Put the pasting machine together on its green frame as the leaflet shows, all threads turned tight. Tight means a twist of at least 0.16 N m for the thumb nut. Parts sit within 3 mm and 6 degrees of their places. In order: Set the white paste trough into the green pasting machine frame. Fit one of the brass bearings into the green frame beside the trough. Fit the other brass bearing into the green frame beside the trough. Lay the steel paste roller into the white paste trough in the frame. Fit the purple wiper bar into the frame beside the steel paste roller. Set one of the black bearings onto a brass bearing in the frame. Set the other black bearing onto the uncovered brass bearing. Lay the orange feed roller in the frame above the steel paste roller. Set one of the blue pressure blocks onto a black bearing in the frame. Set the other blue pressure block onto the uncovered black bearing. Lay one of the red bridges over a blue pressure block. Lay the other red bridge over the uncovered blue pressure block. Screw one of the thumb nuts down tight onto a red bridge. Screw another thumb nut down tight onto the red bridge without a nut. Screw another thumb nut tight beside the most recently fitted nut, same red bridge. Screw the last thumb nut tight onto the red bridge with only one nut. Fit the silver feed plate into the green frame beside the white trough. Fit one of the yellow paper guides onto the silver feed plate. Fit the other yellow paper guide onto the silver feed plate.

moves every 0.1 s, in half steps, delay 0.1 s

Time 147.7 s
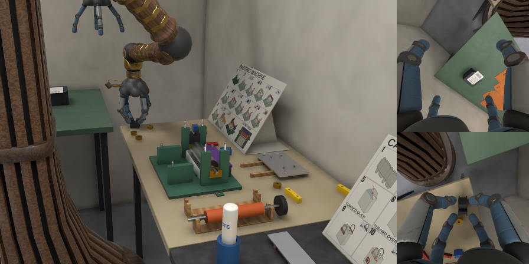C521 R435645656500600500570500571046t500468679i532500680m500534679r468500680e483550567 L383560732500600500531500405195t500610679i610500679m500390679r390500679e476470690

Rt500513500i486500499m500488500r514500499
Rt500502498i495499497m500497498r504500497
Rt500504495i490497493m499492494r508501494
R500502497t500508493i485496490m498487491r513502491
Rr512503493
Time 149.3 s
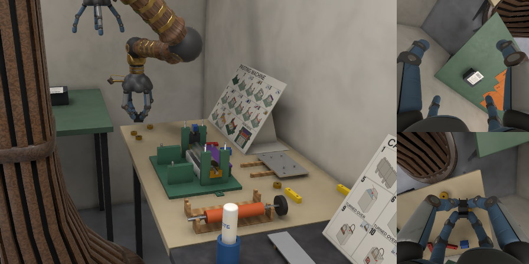C521 R442636646500600502568498573033t500474678i526502678m502527678r475499678e492549558 L383559732500600500531500405195t500610679i610500679m500390679r390500679e476470690

R551462415498494501500i487492493m495490495e553488424
R551460415497494500500e552482423
R551460415497494500500e550480424
R551462415497496500500i487491494r511507495e548476421
R554462416497496500500e543472419
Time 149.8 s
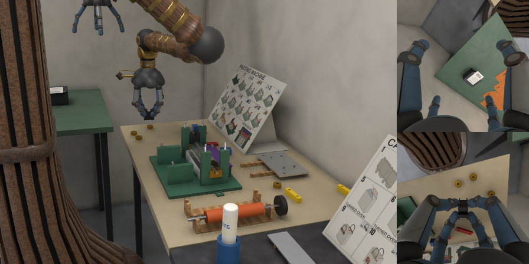C521 R456625623500600502564498577033t500474678i526502678m502526678r475499678e507546534 L383560732500600499531500405195t500610679i610500679m500390679r390500679e476470691

R554460416497494500500e541466419
R552460414497494500500e538464419
R552460414497494500500m494490495r511508494e535460416
R551462415497494500500e531456414
R552460417497494500500e526452411
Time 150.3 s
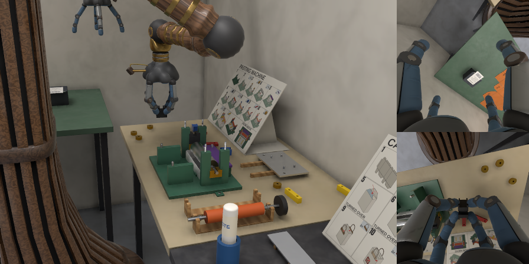C521 R470614600500600502560499580033t500474678i526501678m502526678r476499678e518537509 L383560732500600500531500405195t500610679i610500679m500390679r390500679e475470691

R554462416497494500500e521450409
R552464414497496500500e516446406
R552468414497496500500t501508496m493490495r511508495e509446404
R554476413499494498500e501446401
R555486411500494500500e492446400
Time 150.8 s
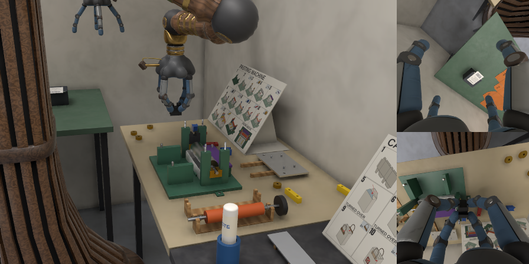C521 R485605576500600501556499583033t500474678i526501678m502527678r476499678e522523482 L383560732500600500531500405195t500610679i610500679m500390679r390500679e475470691

R555492409498494501500e485444398
R555496409497494500500e479446404
R554500410499494498500e473446409
R555500411500494500500t501508496m492490495e469446413
R555498409498496501500e466446418
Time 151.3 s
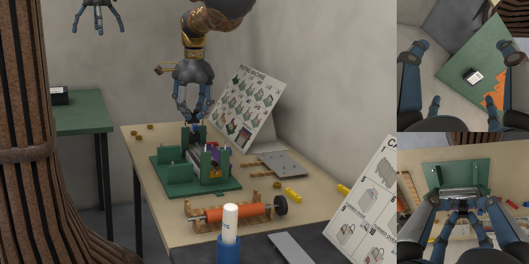C521 R499604554500600501551499586033t500474678i526501678m502527678r475499678e516508454 L383559732500600500531500405195t500610679i610500679m500390679r390500679e475470691

R554498410497496500500e465448427
R552500414499494498500e463450434
R549504420500494500500e464456444
R537520439e474478464
R522536462499498498500
